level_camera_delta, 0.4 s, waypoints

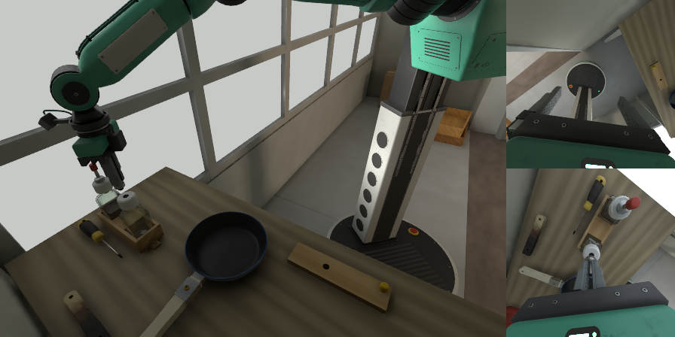R -333 330 463, -1 100 1, -10 -1 99, 7. L 651 82 427, 0 100 0, -98 0 -19, 110. Base. Camera 542, -3 57 82, 100 6 0

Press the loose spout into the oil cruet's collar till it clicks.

R500506500500500500493 L500500500500500500500 B500500500
